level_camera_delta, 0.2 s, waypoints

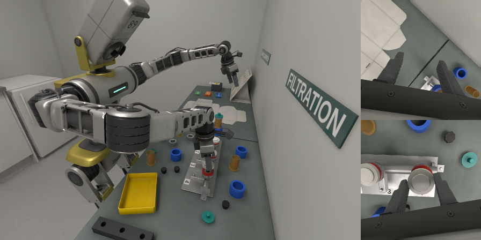R 115 455 510, 17 99 -1, -4 0 -100, 45. L 316 265 982, 41 91 9, 20 0 -98, 60. Base. Camera 594, 1 46 89, 100 -1 0

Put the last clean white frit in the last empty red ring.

R501509500500500500494 L500500500 B500500500
